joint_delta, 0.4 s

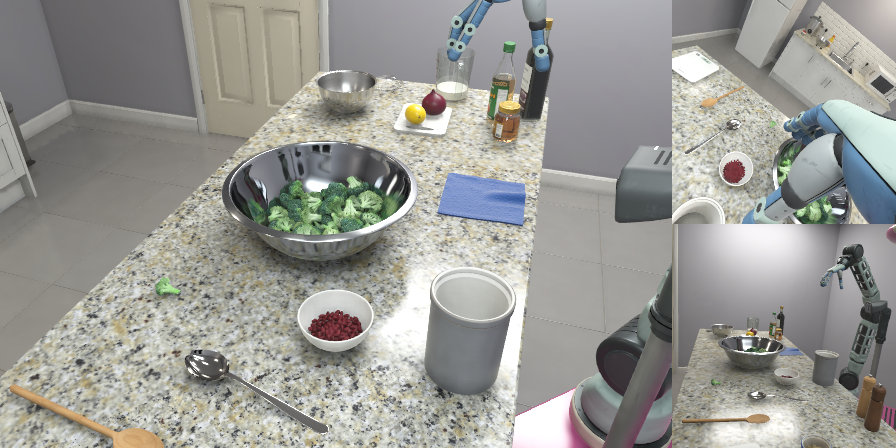R joints -10 -12 45 56 10 91 15, 355 310 509, -8 14 -99, 64 76 5, 81, tips 13 -10 103, 18 89 104, 3 90 105, -11 90 102, -24 88 86. Camera -159 768 732, 74 -36 -57, -44 -90 -1

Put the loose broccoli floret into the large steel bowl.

R406634402484521396283500
